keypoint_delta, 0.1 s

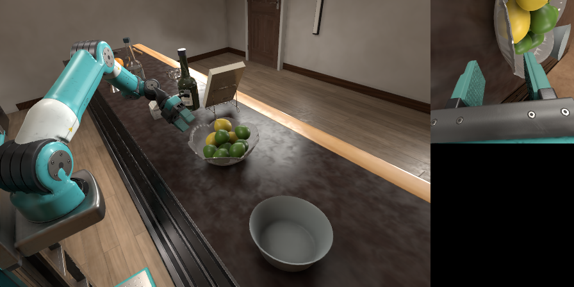R -152 471 815, 67 60 -44, 50 -80 -33, 53. Camera 1514, -5 58 82, 100 9 0

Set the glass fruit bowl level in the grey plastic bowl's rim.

R502501499
